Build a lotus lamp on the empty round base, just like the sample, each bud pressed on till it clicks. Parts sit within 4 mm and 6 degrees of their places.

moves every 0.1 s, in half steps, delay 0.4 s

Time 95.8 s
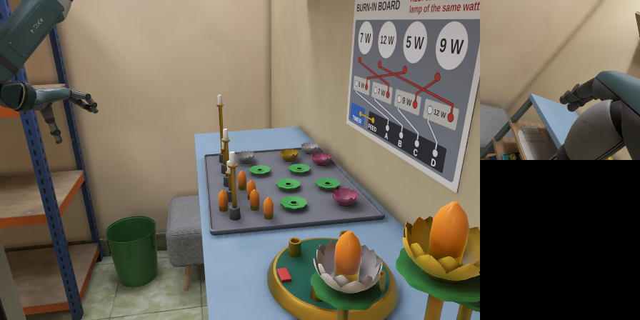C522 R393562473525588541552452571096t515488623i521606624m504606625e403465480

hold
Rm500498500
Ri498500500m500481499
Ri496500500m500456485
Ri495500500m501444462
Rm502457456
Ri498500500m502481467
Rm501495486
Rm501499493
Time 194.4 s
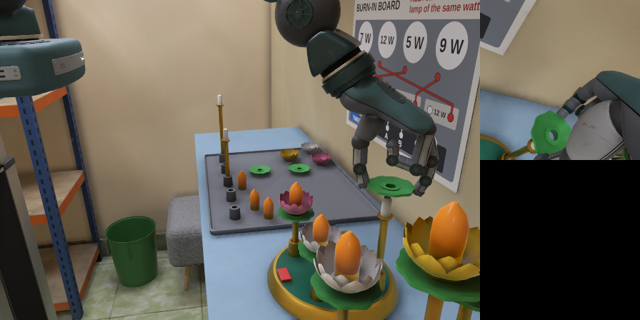C522 R548554352500600500591500459033t514514624i516580625m507544566e464439386

R500510500
R500510500
R500512500
R500512500
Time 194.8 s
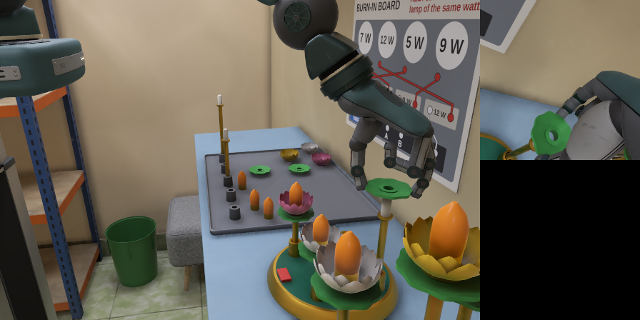C522 R547555352500600500591500459033t514514624i516579625m507544566e464440386

R500510500
R500510500
R500510500t501506500i500495500
R500510500
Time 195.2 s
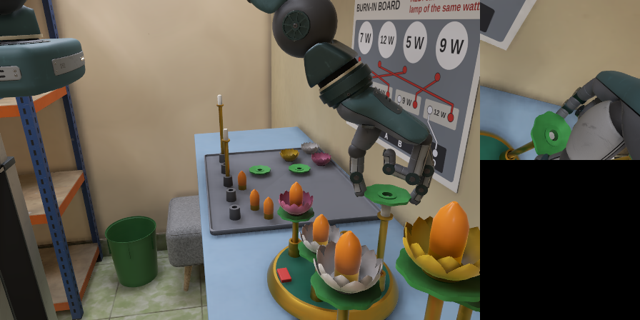C522 R547558352500600500591500459033t514514624i516579625m507544566e465441385

R500510500
R500510500
R500508500
R500504500
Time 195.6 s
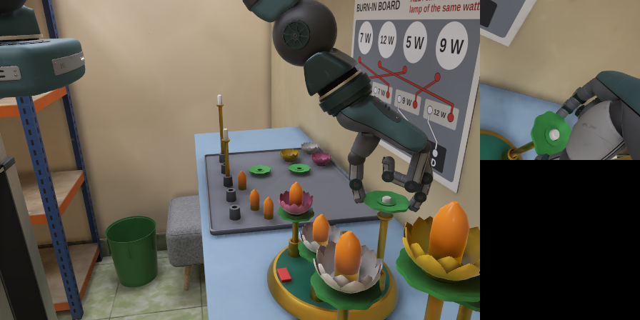C522 R547561352500600500591500459033t514514624i515580626m507544566e465443385

hold
hold
Rt500503500i500497500
R500498500t500501500i500499500
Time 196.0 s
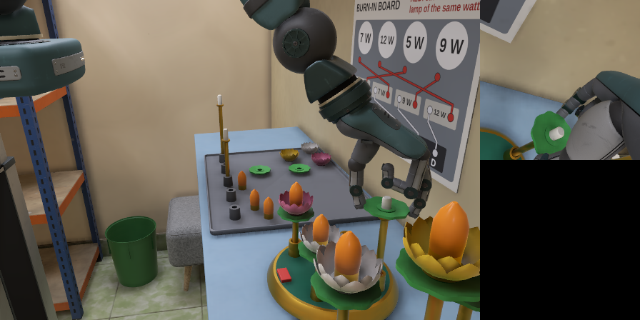C522 R547562352500600500591500459032t514514624i515580626m507544566e466444385

R500496500t500498500i500502500
R501494502t500496500i500504500
R500482512500498500500t500495500i500505500
R500472526500496500500m500500501
R501476557500490500500m500499504
R502486587500486500500t501499500m500500506
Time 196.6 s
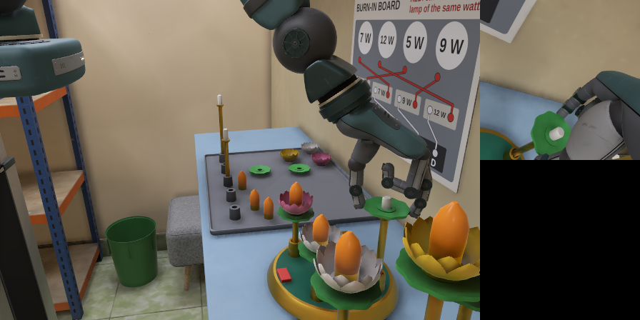C522 R548561353500600500591500459037t514512624i515583626m507544566e466443385

R504498602500482500500m500500506
R505508607500482500500
R505512607500482500500m499500503
R506516608501482502500
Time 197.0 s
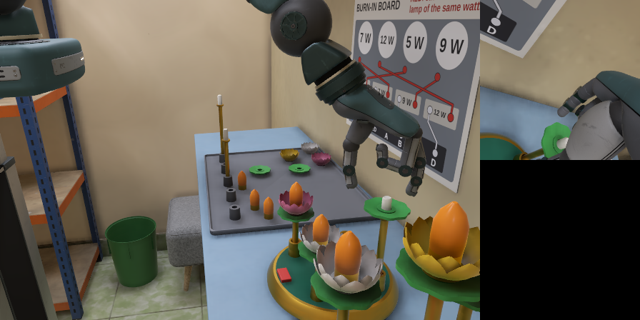C522 R548557367500600500595500467041t515509624i515586626m507544571e465438391

R506518608501482502500
R506520608500480500500
R505520607500480500500
R505522607502482499500
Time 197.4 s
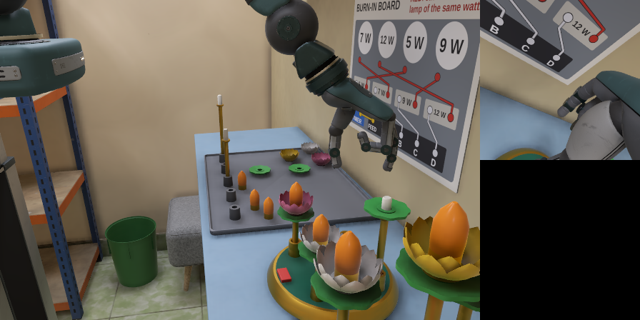C522 R548559387500600500598500479041t515508624i515586626m506544574e467437401

R505524607502482499500
R505524607500480500500
R505524607500480500500
R505526607502482499500
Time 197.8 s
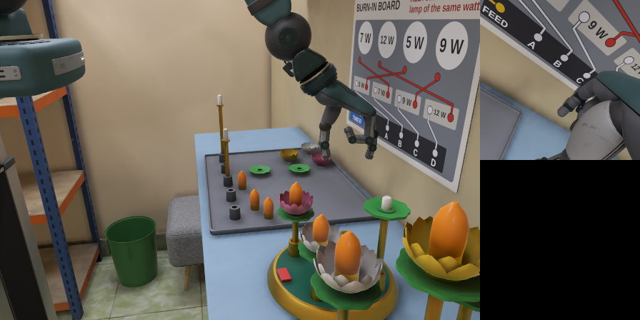C522 R549565412500600500600500496041t515508624i515586626m506544574e470439411

R505528607502482499500
R507526605500482500500
R505528604500482500500
R505530604500482500500
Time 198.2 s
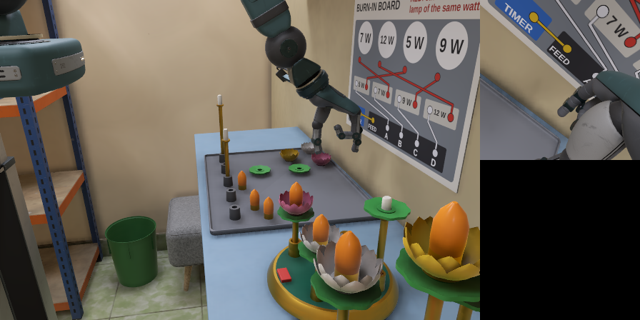C522 R550569432500600500600500509041t515508624i515586626m506544574e472444422

R505530604502484499500
R507532603502484499500
R510534601500484500500
R511536593500486500500
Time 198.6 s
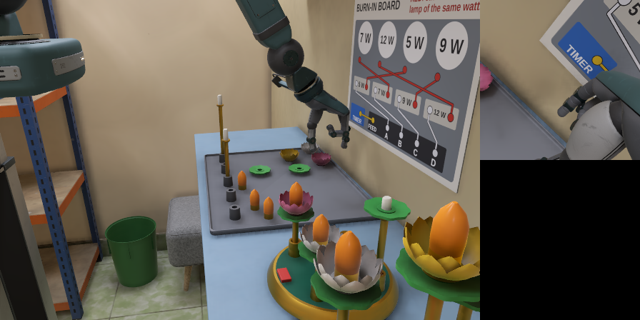C522 R552576454500600499597500523041t515508624i515586626m506544574e474451433

R510534574502490499500
R510528553502494499500
R506520527502496499500
R503512508
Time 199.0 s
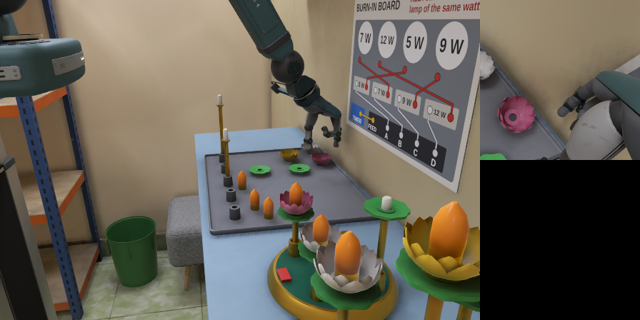C522 R554583476499600500594501534041t515508624i515586626m506544574e475463444

R501504502
hold
hold
hold
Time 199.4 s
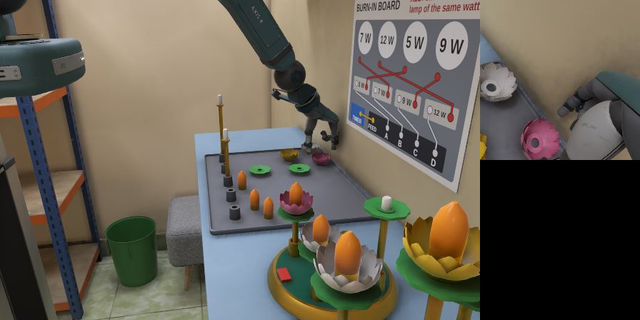C522 R555588483500600500593500537041t515508624i515586626m506544574e475470447

R499508498
R499516498
R500520500
R500520500
R500518500
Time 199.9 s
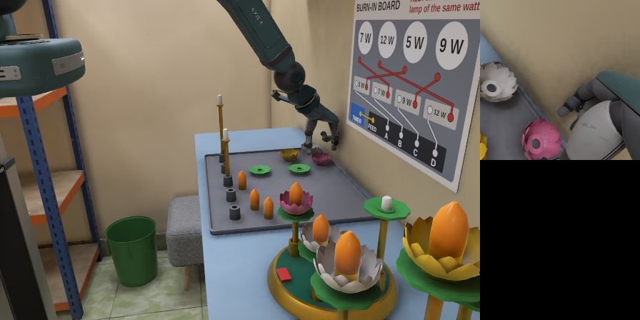C522 R555589483500600500593500537041t515508624i515586626m506544574e476470447

R499514498
hold
hold
hold
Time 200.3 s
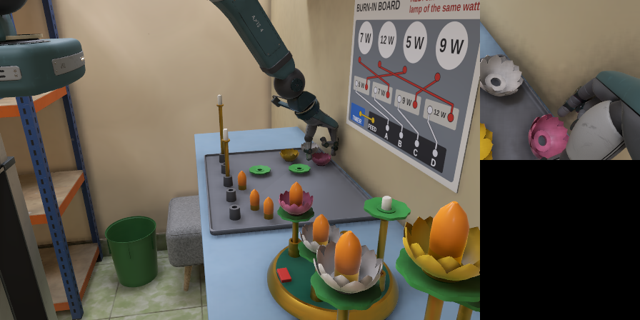C522 R555593483500600500593500537041t515508624i515586626m506544574e476474447

Rt500505500i500497500
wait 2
Rt500504500i500496500
hold
Rt500503500i500496500
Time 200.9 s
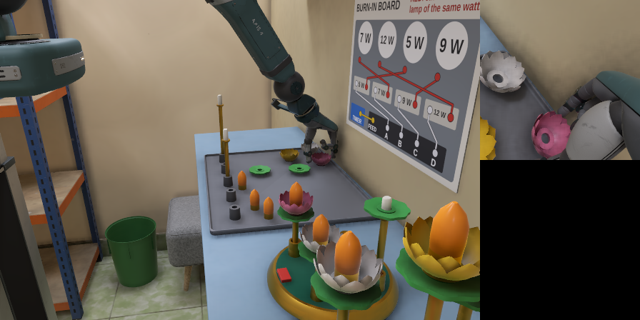C522 R555594483500600500593500537037t515512624i515584626m506544574e476475447

Rt500503500i500495500
Rt500502500i500497500
Rt500506499i500494499m500500498
Rt501510499i501491499m501500497
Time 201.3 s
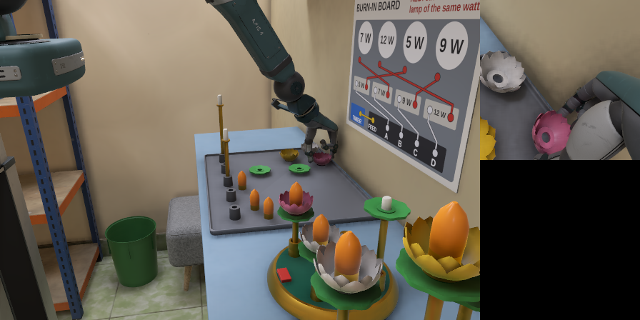C522 R555594483500600500593500537032t515515624i515580626m506544574e476475447

hold
Rt501512499i501489499m500500497
Rm500500497
Rm500500497
Rm500500497
hold
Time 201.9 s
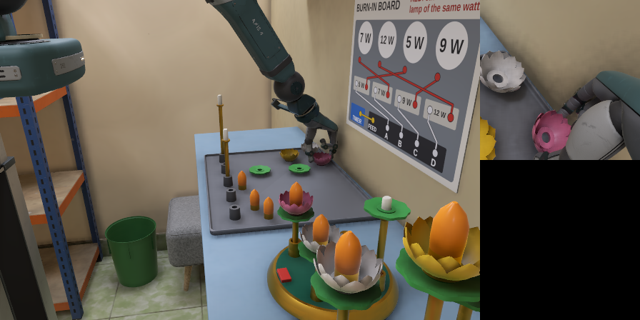C522 R555594483500600500593500537030t515516624i515579626m506544571e476475447

Rm500500497
hold
Rm500500497
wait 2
R499484491500500500500t500510498m500501498
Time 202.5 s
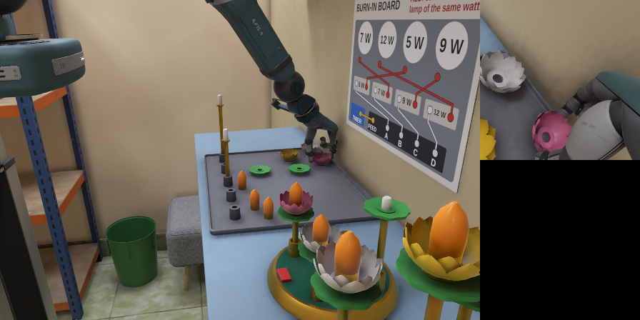C522 R555594483500600500593500537030t515516624i515579626m506544566e476475447

R499466477500504500500
R496458450500508500500
R494456425500512500500
R495458408500514500500
R495460401498516501500
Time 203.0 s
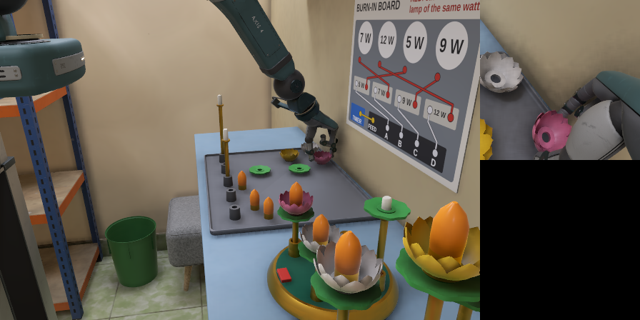C522 R555589479500600500594500535030t515516624i515579626m506545563e476471446

R493460397498516501500
R495460396500518500500
R495462396500518500500
R495464396498518501500
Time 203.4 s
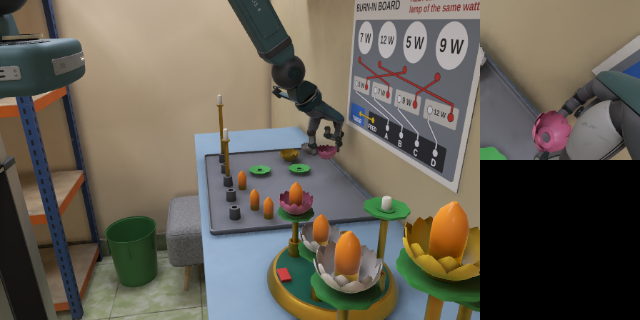C522 R554580459501600500597499524030t515516624i515579626m506545562e476458437

R493464395499518503500
R493464395499518503500
R495466393498518501500
R494466392500518500500
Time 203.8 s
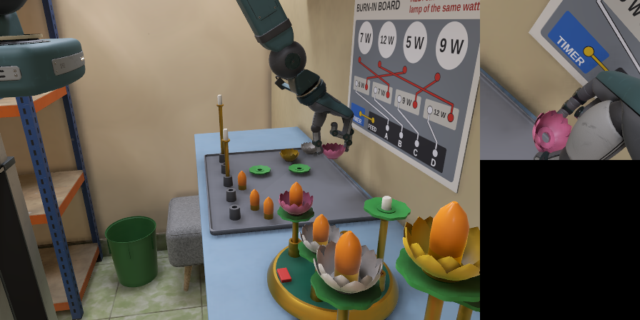C522 R552573440501600500599499513030t515516624i515579626m506545562e474448426

R492468393500520500500
R492468393500520500500
R492468393498518501500
R495468393498518501500
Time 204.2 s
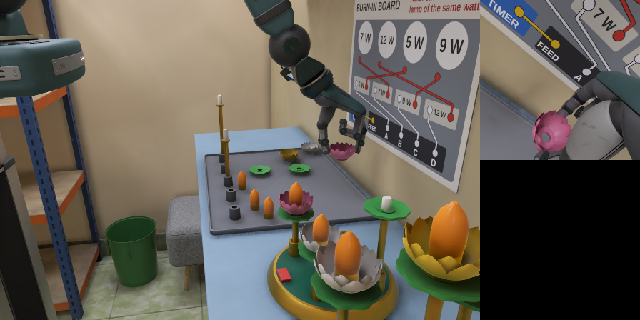C522 R551565417500600500600500498030t515516624i515579626m506545562e471441415

R494468392500520500500
R494468392500520500500
R491470391500518500500
R491472391498518501500
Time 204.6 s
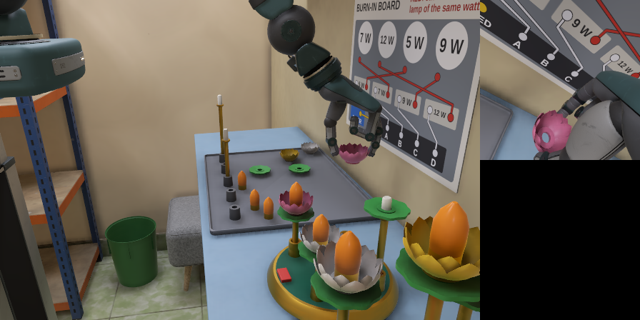C522 R550558395500600500599500484030t515516624i515579626m506545562e467436404

R492476393500518500500
R493480397500518500500
R494490413500514500500
R495498437498510501500
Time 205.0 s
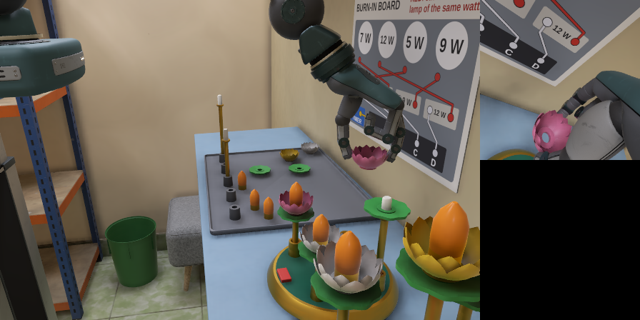C522 R549551369500600500595500468030t515516624i515579626m506545562e463434395

R496504464
R497508488
hold
hold
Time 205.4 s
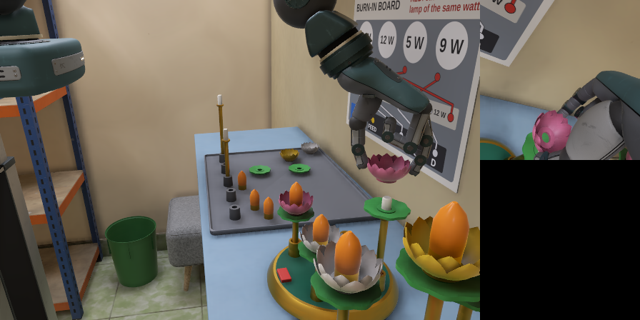C522 R548549354500600501591500459030t515516624i515579626m506545562e462435387

hold
R500502500
R500508500
R498510501
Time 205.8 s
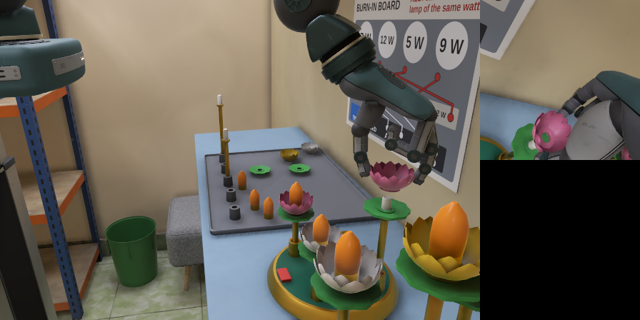C522 R547550352500600500591500459030t515516624i515579626m506545562e462436387

R498510501
R498510501
R500512500
R500512500
R500510500
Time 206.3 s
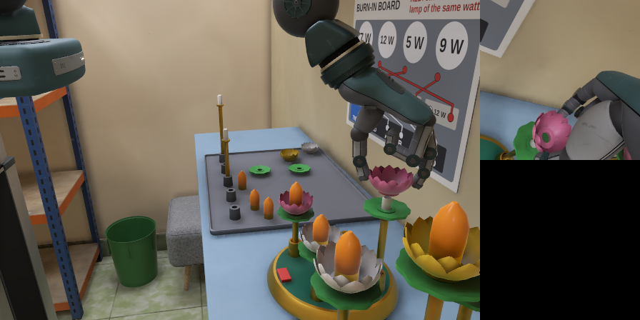C522 R547552352500600500591500459030t515516624i515579626m506545562e462437386

R500510500
R500510500
R500510500
R500510500
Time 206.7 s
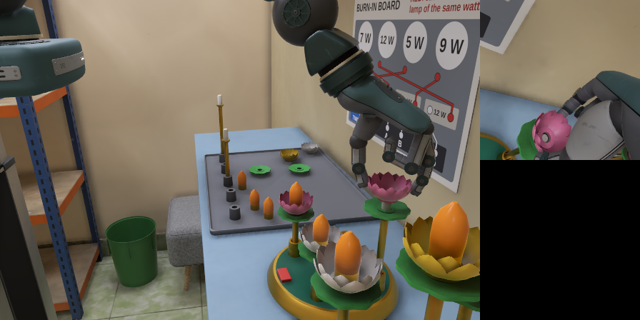C522 R547554352500600500591500459030t515516624i515579626m506545562e463439386

R500510500
hold
hold
hold
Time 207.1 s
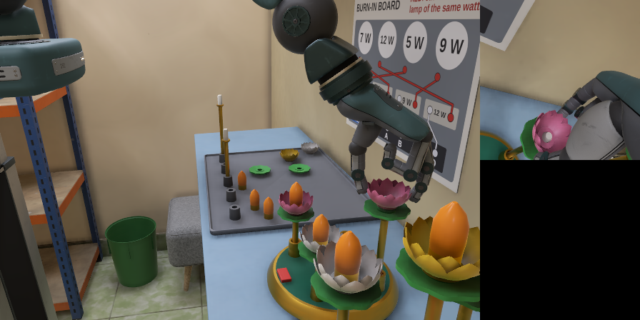C522 R547557352500600500591500459030t515516624i515579626m506545562e464440385

Rt500507499i501492499
R500498500t500502500i500498500
Rt500499500i500501500
R500494500t500497500i500504500
R497478507t500495500i500505500
R492464517500498500500t500496500
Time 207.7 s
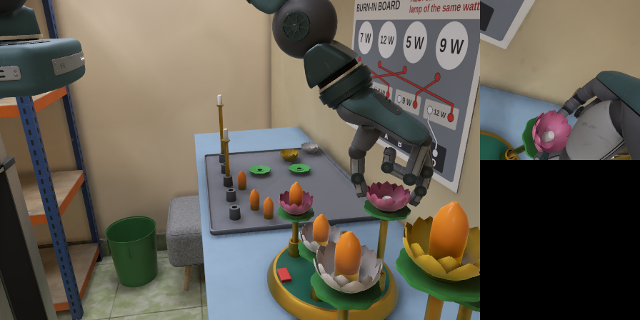C522 R547557352500600500591500459031t515515624i515579626m506545562e464440385

R480472546500494500500t500497500i500502500m500499502
R468490576500490500500m500499506
R461508590500488500500m500500507
R458524594500486500500m500500506
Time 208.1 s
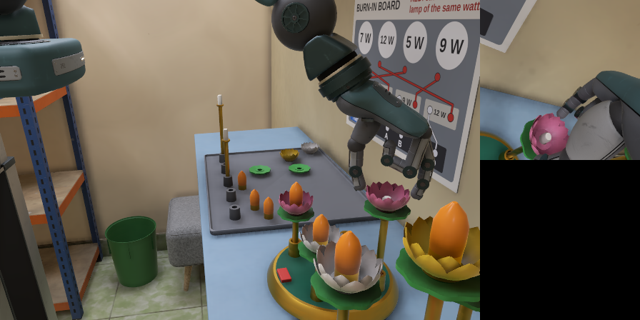C522 R546553354500600500591500460038t515512624i515584626m506545562e463437387

R457534595500486500500m500500506
R457538595500486500500
R458542594501484502500m500500503
R456548590501484502500
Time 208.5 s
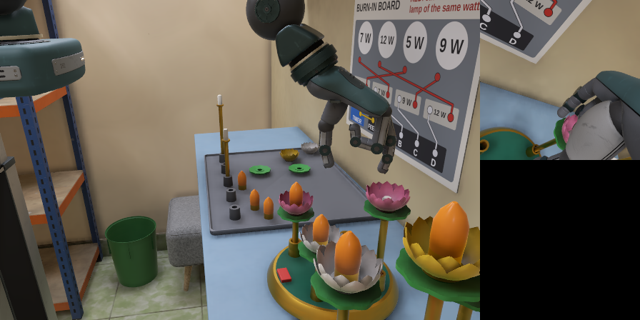C522 R537555374501600500595499469039t515510624i515584626m506544570e460430394

R456552586500484500500m500500501
R455554584502486499500
R451560579503486501500
R450562570501486502500
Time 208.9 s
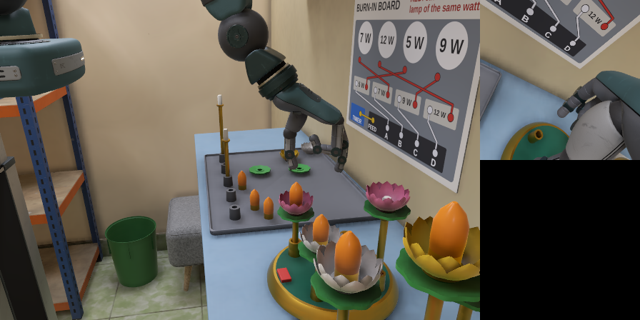C522 R528563391500600500598500479039t515510624i515584626m506544573e463431402

R459556551500490500500
R469544532500494500500
R482530516
R495516508
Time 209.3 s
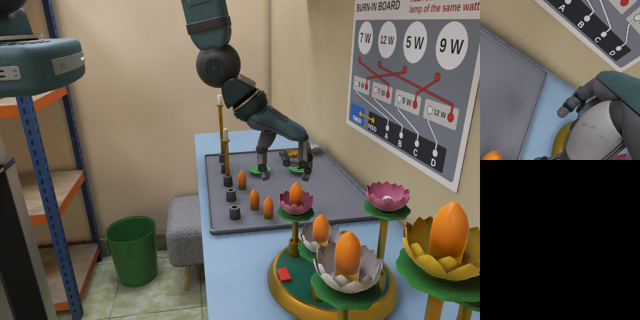C522 R517576408500600500600500490039t515510624i515584626m506544574e469438409

R499506503500500500500
hold
hold
R500510500t500505501i500496500
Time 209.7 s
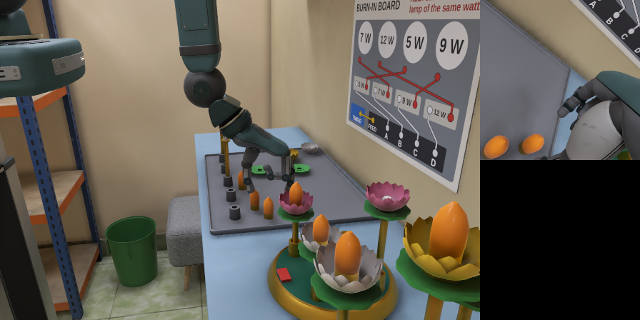C522 R513583412500600500600500493039t515510624i515584626m506544574e472443411

R500522500
R503530501t500505500i500496500
R500532500i500495500
R500526500t500503500i500495500
R500516500t500503500i500495500
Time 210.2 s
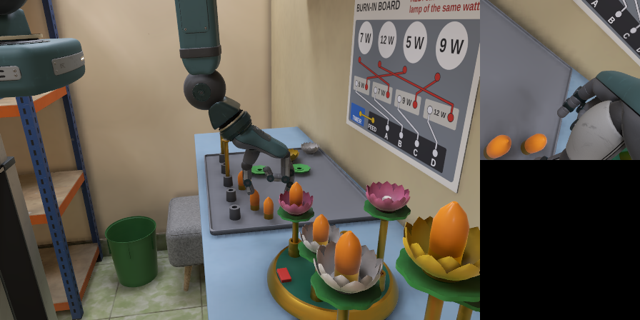C522 R513585412500600500600500493036t515512624i515583626m506544574e473446411

R500508500t500504500i500494500
Rt500504500i500494500
Rt500504500i500494500
Rt500504500i500494500
